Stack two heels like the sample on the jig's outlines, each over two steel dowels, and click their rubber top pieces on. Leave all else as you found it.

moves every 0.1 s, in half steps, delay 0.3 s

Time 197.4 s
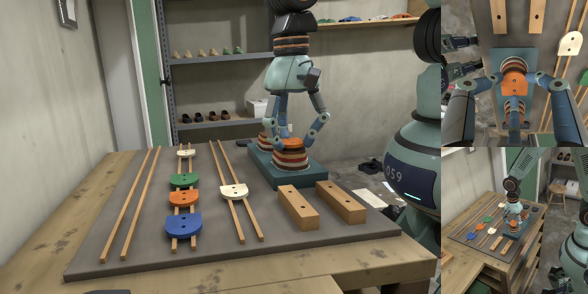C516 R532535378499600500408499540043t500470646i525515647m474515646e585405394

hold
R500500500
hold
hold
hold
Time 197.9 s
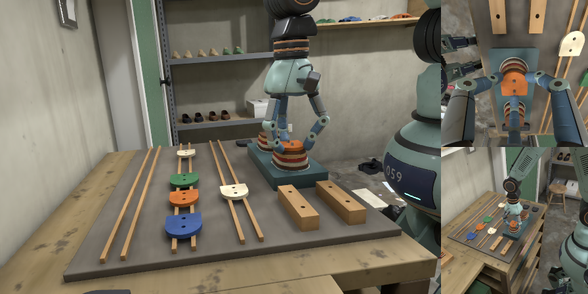C516 R532536378499600500408499540043t500470646i526514647m474515646e585405394

Rt500514495i483490493m516490493
Rt500506499i493496498m507496498
Rt500499500i501500500m499500500
Rt500497500i502501500m498501500
Rt500495500i504502500m496502500
Rt500492500i507505500m493504500
Rt500494500
Rt500497500i504503500m496503500
Rm499501500
hold
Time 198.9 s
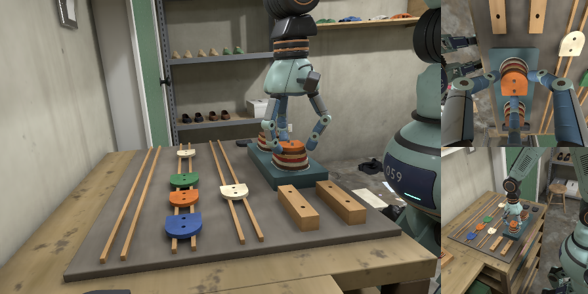C516 R532536378499600500408499540059t500462647i532518647m468518647e585405394

hold
R500492500
R500482500
R496466497
R486454494
R461460483
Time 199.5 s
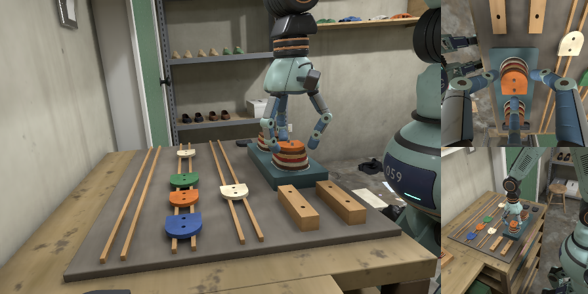C516 R532535378499600500408499540062t500461647i534519647m466519647e585405394

R436476473
R416490465
R408498460
R408500460
R408500460500500500500
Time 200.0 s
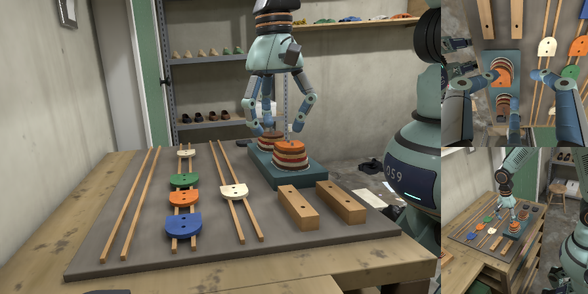C516 R519526373499600500408499540062t500461647i534519647m466519647e583406393

R408500462
R408502462
R416512465
R427524469
R453528481
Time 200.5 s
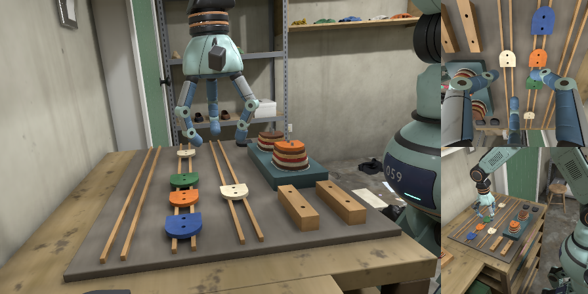C516 R494526362500600500408500540062t500461647i534519647m466519647e564418386

R480526492
R495516498
hold
hold
hold
